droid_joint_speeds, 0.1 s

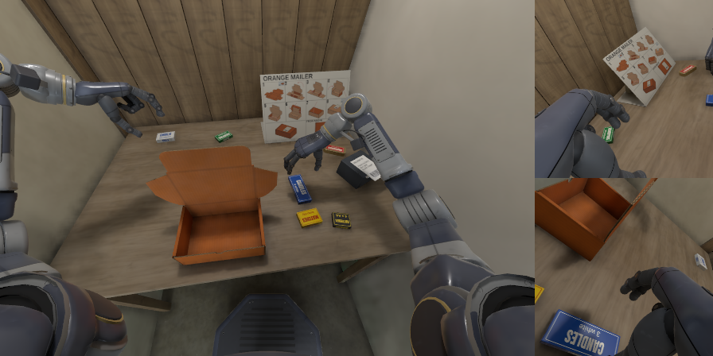R joints 29 67 -52 66 89 -98 -65, 532 -122 123, -2 4 -100, -12 99 4, 84, tips 15 -3 125, 24 96 125, 6 96 125, -10 40 66, -21 39 60. L joints 62 80 -46 72 106 -88 -19, 530 319 307, 3 -43 -90, -80 53 -28, 62, tips 15 -8 124, 24 -85 126, 6 -85 126, -10 -40 66, -21 -39 59. Torso joints 497. Base. Head 0 50. Camera 111 1 574, 64 0 -77, 0 -100 0

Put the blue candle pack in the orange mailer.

[-0.09, -0.03, -0.15, -0.14, -0.06, 0.03, -0.30, 0.13, 0.000, 0.000, 0.000, 0.000, 0.000, 0.000, 0.000, 0.000, 0.000, 0.000, 0.000, 0.000, 0.000, 0.000, 0.000, 0.00, 0.01, 0.00, -0.01, 0.00, 0.00, 0.00, 0.35, 0.000, 0.000, 0.000, 0.000, 0.000, 0.000, 0.000, 0.000, 0.000, 0.000, 0.000, 0.000, 0.000, 0.000, 0.000, -0.004, 0.000, 0.000, 0.00, 0.00, 0.00]
